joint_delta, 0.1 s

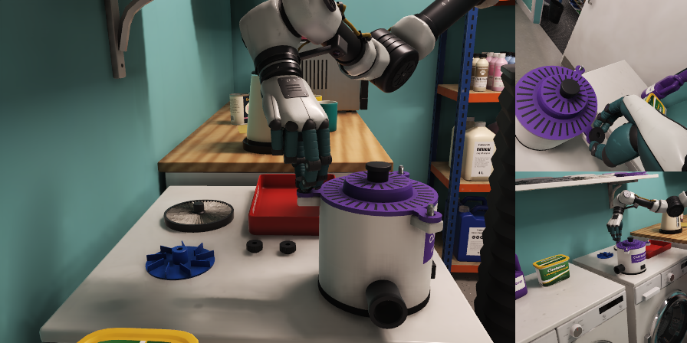R joints 36 39 72 61 -86 -46, 537 -446 171, 0 0 -100, 78 63 0, 21, tips 16 29 124, 23 64 125, 6 64 125, -10 42 56, -22 42 51. Torso joints 460. Base. Camera 1108 -275 354, -88 -38 -28, -38 92 -3

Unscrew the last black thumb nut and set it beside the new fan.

R593476369511411299485t499506499i500497500m500498500r500500500l500500501 B500500500
